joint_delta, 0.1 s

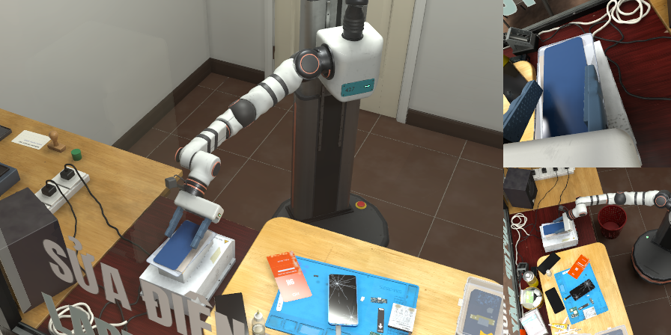R joints 37 65 38 -136 36 3, 488 -705 915, 58 -64 -50, -74 -67 1, 71. Torso joints 671. Camera 1647 -822 2098, -73 22 -64, 30 95 -2

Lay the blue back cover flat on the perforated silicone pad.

R485502507503497512494
